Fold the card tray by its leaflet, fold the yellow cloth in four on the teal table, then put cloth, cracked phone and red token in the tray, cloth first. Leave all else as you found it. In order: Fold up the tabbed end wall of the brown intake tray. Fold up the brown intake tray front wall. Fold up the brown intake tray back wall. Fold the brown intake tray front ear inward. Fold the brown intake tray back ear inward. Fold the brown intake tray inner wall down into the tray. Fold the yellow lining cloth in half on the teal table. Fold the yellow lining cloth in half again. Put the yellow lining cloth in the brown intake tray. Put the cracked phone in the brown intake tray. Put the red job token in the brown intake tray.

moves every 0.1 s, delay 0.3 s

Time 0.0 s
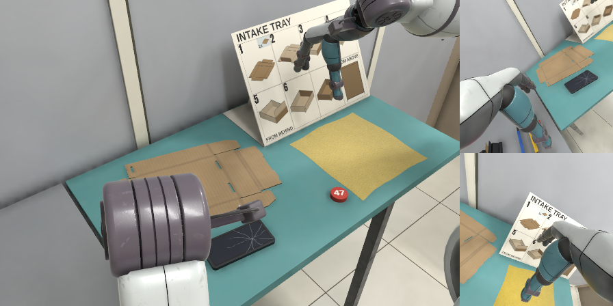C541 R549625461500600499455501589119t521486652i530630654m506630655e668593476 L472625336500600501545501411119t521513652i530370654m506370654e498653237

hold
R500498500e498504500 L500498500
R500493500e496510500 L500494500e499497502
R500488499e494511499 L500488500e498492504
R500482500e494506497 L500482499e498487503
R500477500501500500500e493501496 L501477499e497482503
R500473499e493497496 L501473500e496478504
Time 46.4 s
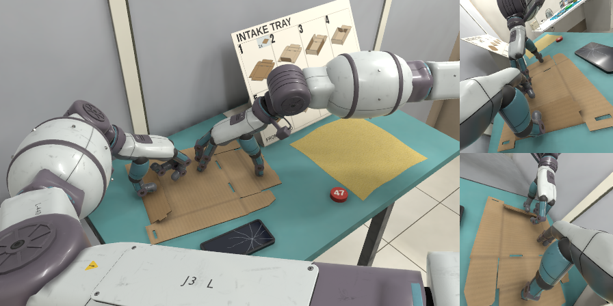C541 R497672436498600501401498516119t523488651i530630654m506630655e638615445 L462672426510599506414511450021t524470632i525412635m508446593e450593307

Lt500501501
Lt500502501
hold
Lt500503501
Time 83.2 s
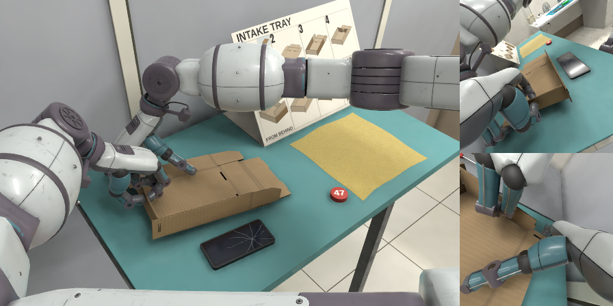C541 R446675434515599507410517459115t610468611i533600630m507605637e569604425 L453663403504600500416503446000t523449632i528431635m509443578e442582285

R503492496e504495506 L499516500
R503488493e506494509 L499514499499499499500
R503484491 L500511498
R504486488 L500509498
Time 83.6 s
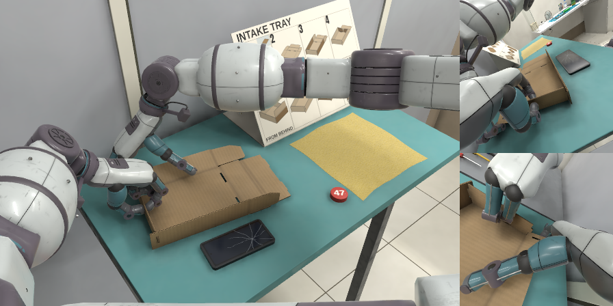C541 R446674434516598508411518459115t610468611i532601630m507605637e569604425 L452669403511599504416511447000t524449632i528431635m509443578e443588285

R504487487 L500508498
R505491487 L500507498
R505494489
R504497490
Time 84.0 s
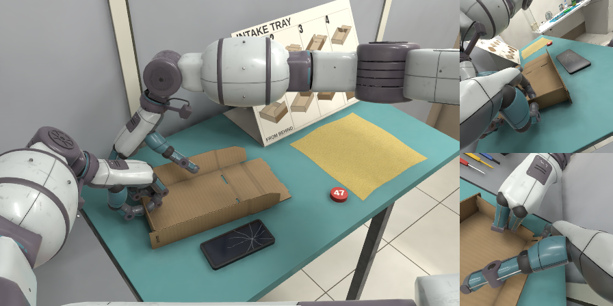C541 R448669430516598508410519460115t610468611i532601630m507605637e572602429 L452670404511599504416512446000t524449632i528431635m509443578e443589285

R503499490
hold
hold
hold
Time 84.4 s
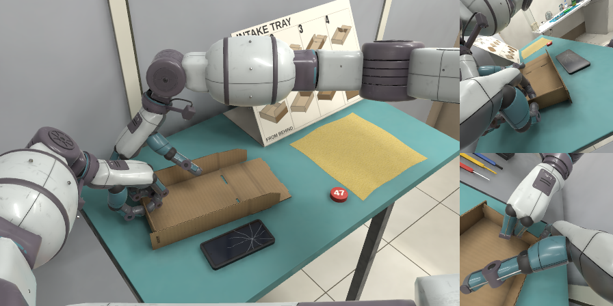C541 R450667426516598508410518460115t610468611i531601630m507605637e575602431 L453670403511599504416512446000t524449632i528431635m509443578e443589285

R496495510
R495489523
R506475527 L499507500499500500500
R521467520499501501500e524486522
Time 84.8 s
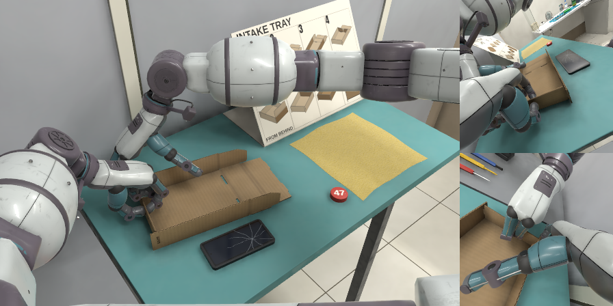C541 R450667426516598508410518461115t610468611i531601630m507605637e576603431 L453670403511599504416512446000t524449632i528431635m509443578e443589285

R529470512499508501500
R530482505499515501500
R525493499499518502500
R521497497499519502500
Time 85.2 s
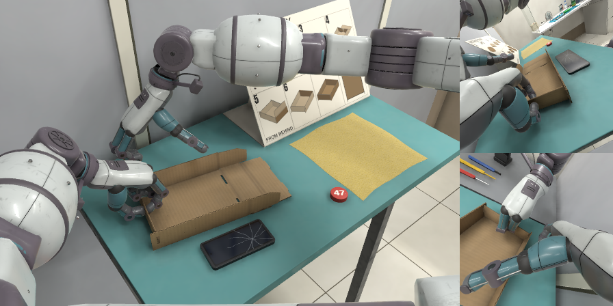C541 R455655435515599507409517461115t610468611i533600630m507605637e579598435 L453670403511599503416512447000t524449632i528431635m509443578e443589285

R519500496499519501500
R519500497499519502500
R519500496499519502500
R519501496500519502500e524503507
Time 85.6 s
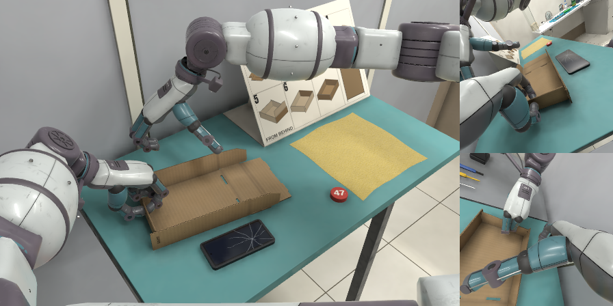C541 R466652434514599502402514487115t610468611i533600630m507605637e595599443 L453670403511599503416512446000t524449632i528431635m509443578e443589285

R519501496500518502500e521502506
R519500496500518501500
R519501496500519501500
R519501496500519502500
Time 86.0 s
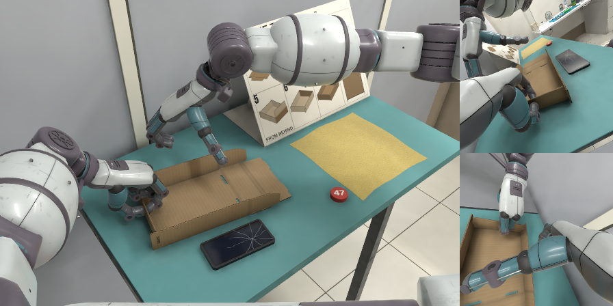C541 R474651432510599499402511515115t610468611i533600630m507605637e606601446 L453670403511599503416511446000t524449632i528431635m509443578e444589285

R519501495501518502500
R519500496501518501500
R518500495501519501500
R518500495501519501500e506505500
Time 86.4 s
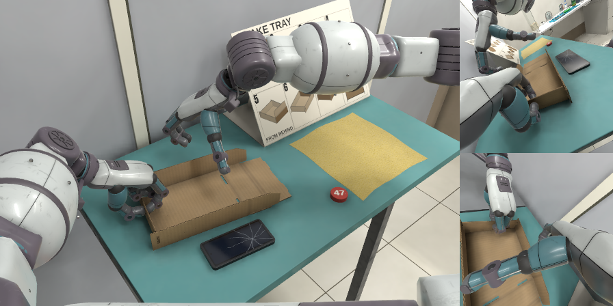C541 R483651430507600496410507542115t610468611i533600630m507605637e615604447 L453670403511599503416511446000t524449632i528431635m509443578e444589285

R519501495501519500500e505504500
R519501496502518500500
R519501496502518500500
R519501495502519500500
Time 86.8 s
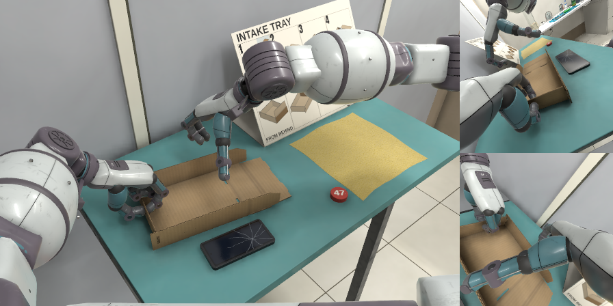C541 R491651428503600496425504566115t610468611i533600630m507605637e620607447 L453670403511599503416511446000t524449632i528431635m509443578e443589285

R518502495501519500500
R517504495501518500500e497508496
R515516496502515499500e498510494
R512527497502512499500e500514492
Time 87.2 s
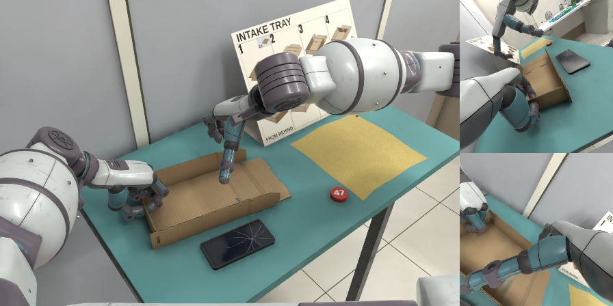C541 R500650426500600498446501584115t610468611i533600630m507605637e622611446 L453670403511599503416511446000t524449632i528431635m509443578e443589285

R506523498501507499500
hold
hold
hold
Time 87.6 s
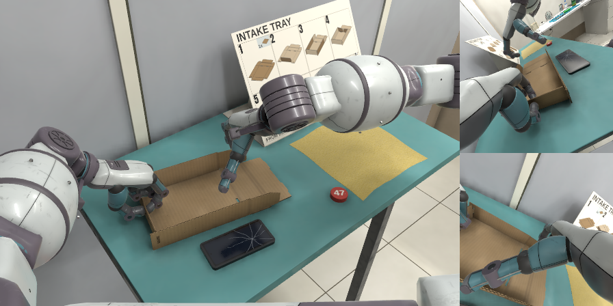C541 R506657424499600500465499594115t610468611i533600630m507605637e622616443 L453670403511599503416511446000t524449632i528431635m509443578e443589285

R499501501
hold
R499501502
hold
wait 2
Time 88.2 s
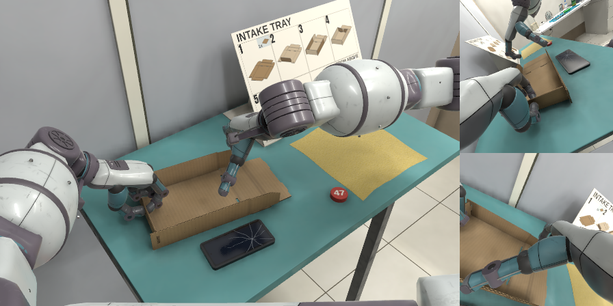C541 R506658424500600500466499594115t610468611i533600630m507605637e622617442 L453670403511599503416511446000t524449632i528431635m509443578e443589285

Rt498499501i500503501
Rt482493510i500514506m500508502
Rt452489519i499537507m500526502
Rt428489517i497548501m499536499
Rt433494508i497542494m499537495
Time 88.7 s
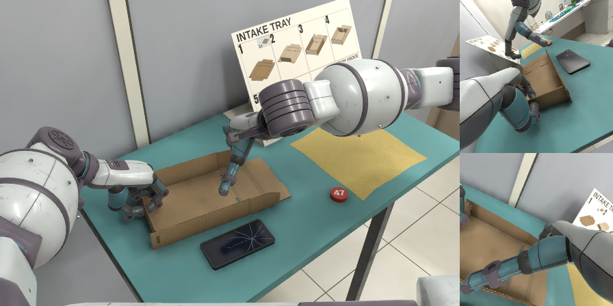C541 R506658424500600500466499594116t608467612i533602631m507606638e622617442 L453670403511599503416511446000t524449632i528431635m509443578e443589285

Rt460499500
Rt485500498m500519493
Rt494500499
R499501501
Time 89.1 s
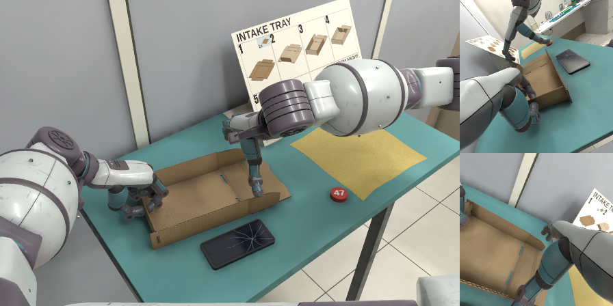C541 R506658424500600500466499594119t531455632i530655633m506647637e622617442 L453670403511599503416511446000t524449632i528431635m509443578e443589285

R500507501
R503519501500502500500
R503527501
R502528501e504509496
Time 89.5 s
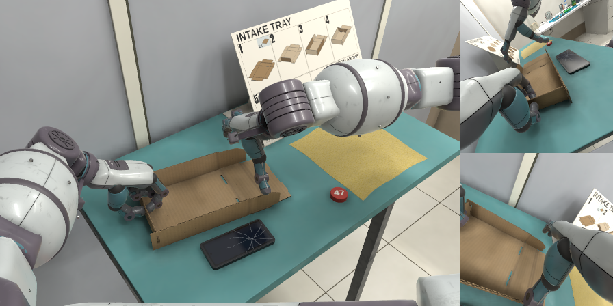C541 R506658424500600500466499594119t521456630i530659631m506660631e622617442 L453670403511599503416511446000t524449632i528431635m509443578e443589285

R500520501
R499510501
R499505501500501500500
Rt501500500
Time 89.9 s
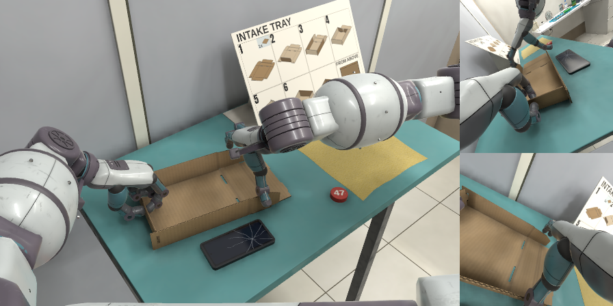C541 R507668424500600500467500594119t521455630i530659631m506661631e624620441 L453670403511599503416511446000t524449632i528431635m509443578e443589285

hold
hold
Rt491504505i502495506m500496507
Rm499496507
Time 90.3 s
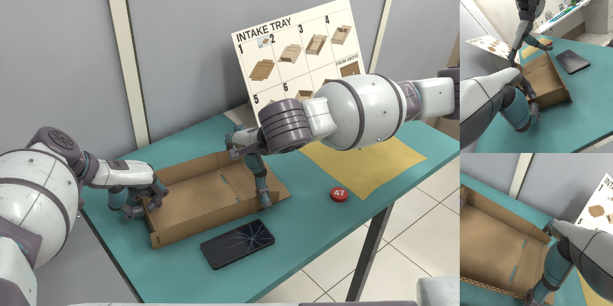C541 R507669424500600499468501595119t520455630i530659631m506661631e624621440 L453670403511599503416511446000t523449632i528431635m509443578e443589285

R500504501502500500500t491505505i502492506m499493506
Rt489515510i502488507m499489506
Rt490524513i502487507m500489506
Rt489517509i502488506m500490505
Rt493524509i500488505m500490505
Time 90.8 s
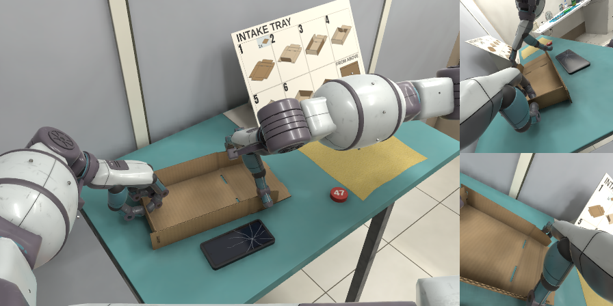C541 R507669424500600499468501595119t514458634i532653637m505655638e624621440 L453670403511599503416511446000t523449632i528431635m509443578e443589285

Rt496524508i499490505m500490505
Rt498527507m500490505
Rt499521504m500489504
Rt496512500i499495502m500489504
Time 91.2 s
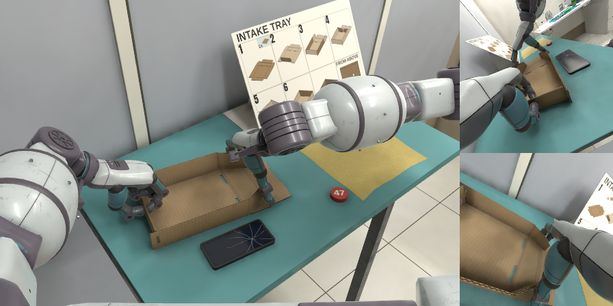C541 R507669425500600500468500595119t501483647i533639644m505641645e624621440 L453670403511599503416511446000t523449632i528431635m509443578e443589285

Rt495497496i499494502m500488503
hold
hold
hold
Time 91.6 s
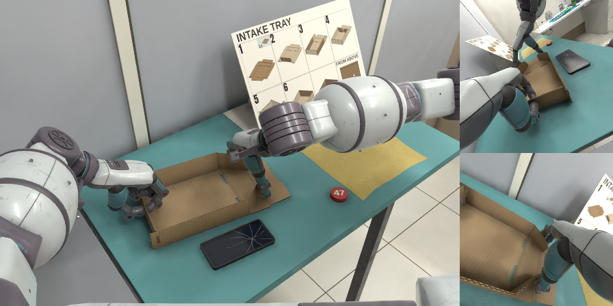C541 R507669425500600500468500595106t498506652i532635646m505629650e624621440 L453670403511599503416511446000t523449632i528431635m509443578e443589285

hold
Rt513512504i499492504m500489502
hold
Rm501489502
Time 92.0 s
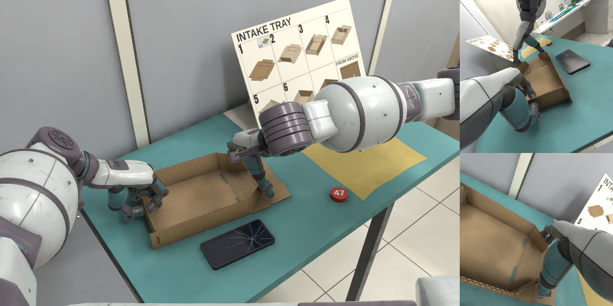C541 R507669425500600500468500595106t494500648i531632648m505621652e624621440 L453670403511599503416511446000t523449632i528431635m509443578e443589285

Rt503502500i501496501m501493501
Rt499500499i502499500
Rt498499499i502501500
Ri502502500
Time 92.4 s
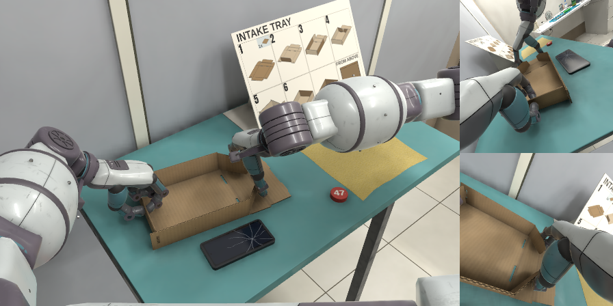C541 R507669425500600500468500595086t506511652i530625651m506609654e624621440 L453670403511599503416511446000t523449632i528431635m509443578e443589285

Ri501502500
hold
hold
Ri498486503
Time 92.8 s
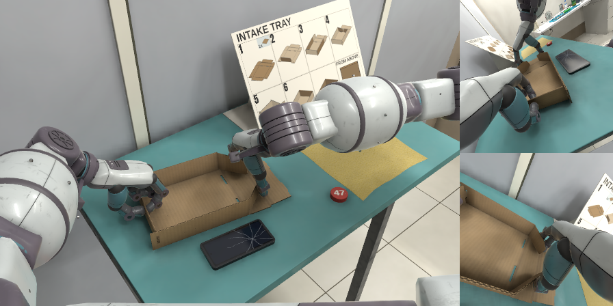C541 R507669425500600500468500595086t504510650i532626651m506606655e624621440 L453670403511599503416511446000t523449632i528431635m509443578e443589285

hold
Ri498489502
Rt501501501i500499500
Rt502501500i501503499
hold
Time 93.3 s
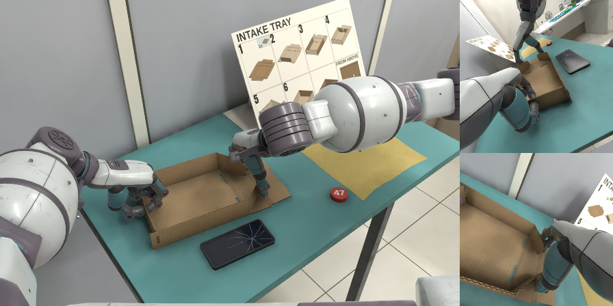C541 R507669425500600500468500595081t504510650i531615654m506606655e624621440 L453670403511599503416511446000t523449632i528431635m509443578e443589285

Rt501500500i500499500
hold
hold
Ri499488502
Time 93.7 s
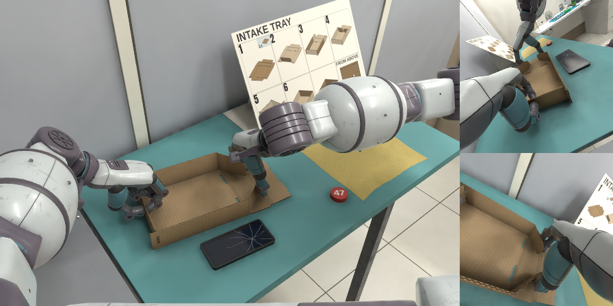C541 R507669425500600500468500595081t505510650i531617653m506606655e624621440 L452670403511599503416511446000t523449632i528431635m509443578e443589285

hold
Ri500492501
Rt502501500i501500500
Ri501503500
Ri500503500
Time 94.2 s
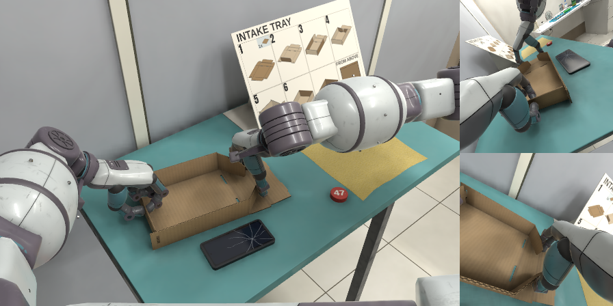C541 R507669425500600500468500595077t504509651i530608654m506606655e624621440 L452670403511599503416511446000t523449632i528431635m509443578e443589285

hold
hold
hold
R493501498500504500500
R487501496500509500500
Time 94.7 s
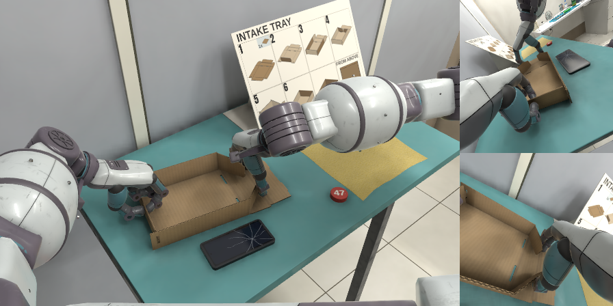C541 R507669425500600500468500595077t506510651i530609655m506606655e624621440 L452670403511599503416511446000t523449632i528431635m509443578e443589285

R481501492500509500500
R477501491500507499500
R476501490500506499500e469502489
R476501489500506500500e469501489
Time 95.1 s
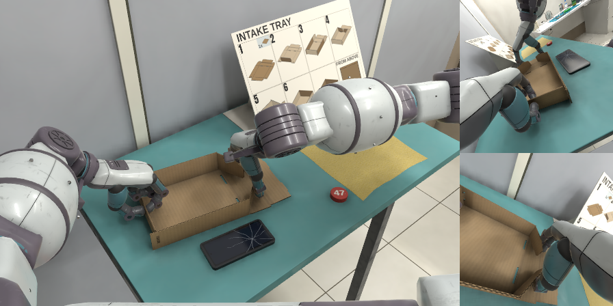C541 R505669424499600500474500596077t506510651i530609655m506606655e620623439 L452670403511599503416511446000t523449632i528431635m509443578e443589285

R475501489501505500500
R476501490501505500500
R480500492
R486501494
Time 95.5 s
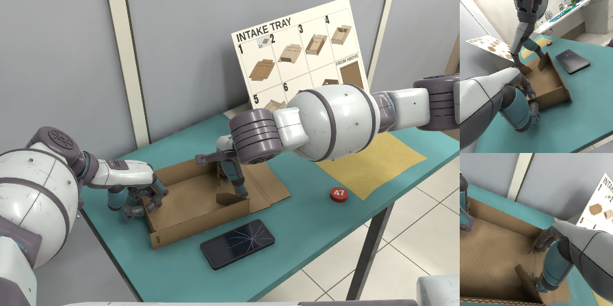C541 R496669420500600499483500599076t506511650i530609654m506606655e608624434 L452670403511599503416511446000t523449632i528431635m509443578e443589285

R490501496
R491501497500501500500
hold
R497501500
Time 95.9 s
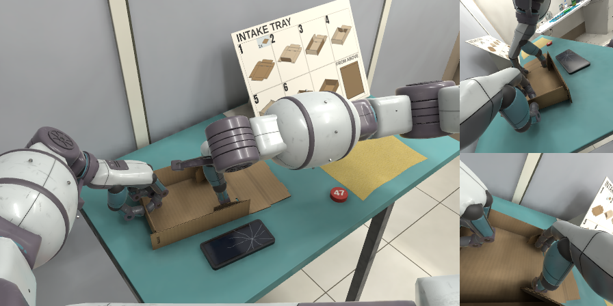C541 R488669417500600500488500599076t506511651i530609655m506606655e599626430 L452670403511599503416511446000t523449632i528431635m509443578e443589285

Ri500497500
Ri500495501
R500498500i500494501
R499486500i500494501
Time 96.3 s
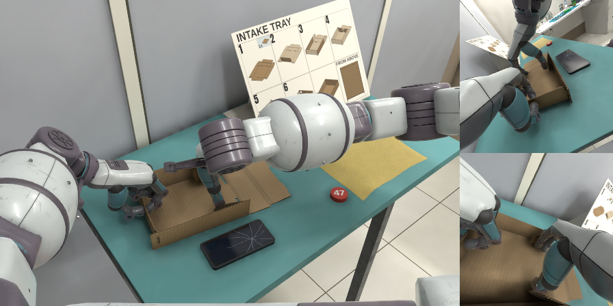C541 R486669415500600500489500599076t506511651i530609655m506606655e597626429 L452670403511599503416511446000t523449632i528431635m509443578e443589285

R499473501500499500500i500495500e496487507
R498473500500495499500e498484509
R498481500500492499500e502487509
R497491499499489500500e506492509
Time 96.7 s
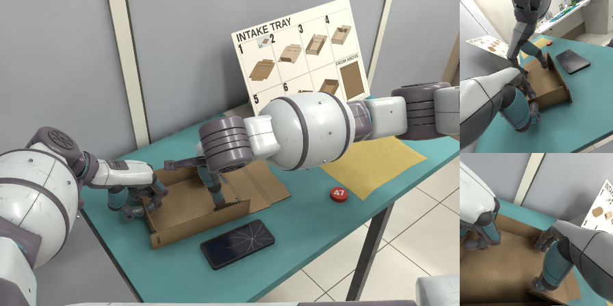C541 R486667415499600500489500599073t506511651i530602656m506606655e596625429 L452670403511599503416511446000t523449632i528431635m509443578e443589285

R497497499499486500500
R497500499500485500500
R497499500500487500500
R498501500500492500500
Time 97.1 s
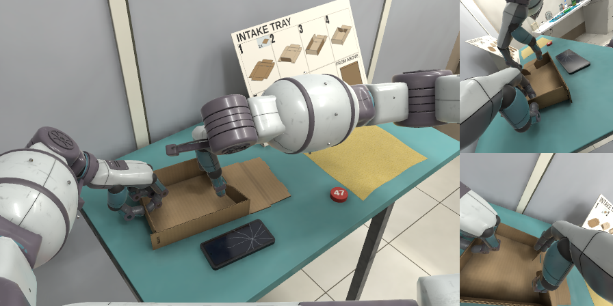C541 R485658415500600500478500598072t506511651i530600655m506606655e597620433 L452670403511599503416511446000t523449632i528431635m509443578e443589285

hold
R499501500499499500500
hold
hold
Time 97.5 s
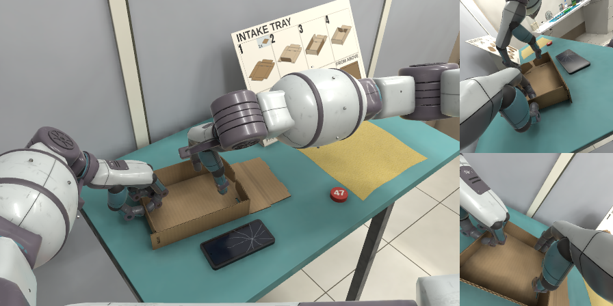C541 R484658415500600501461499592072t506511651i530600655m506606655e600618436 L452670403511599503416511446000t523449632i528431635m509443578e443589285

Rt515500503i500505500m500499500
Rt515497503i500509500m500503500
Rt512494502i500511499m500506500
Rt504491500i500511499m500510500
